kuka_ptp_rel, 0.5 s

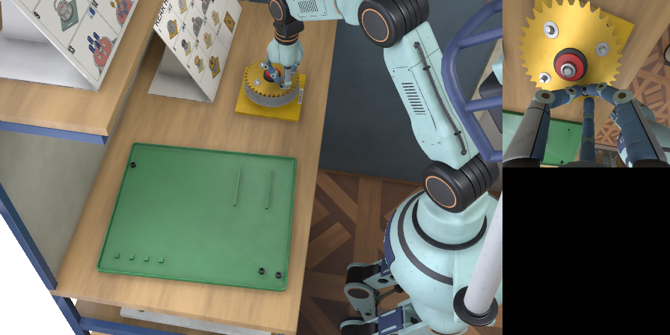R joints 41 28 92 7 54 147, 391 -347 100, 0 1 -100, -98 21 0, 11, tips 0 -15 146, 12 2 145, -9 11 146. Torso joints 274. Base. Camera 290 795 1255, 9 -59 -81, -98 -17 1

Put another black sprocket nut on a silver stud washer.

PTP_REL {A1 0.02, A2 -0.68, A3 -0.37, A4 -0.14, A5 0.98, A6 -8.41}
GRIP(15.8)
SET_thumb({thumb_x 0.0, thumb_y -0.8, thumb_z 1.0})
SET_index({index_x 0.8, index_y 5.2, index_z 1.0})
SET_middle({middle_x -4.1, middle_y -2.4, middle_z 1.1})
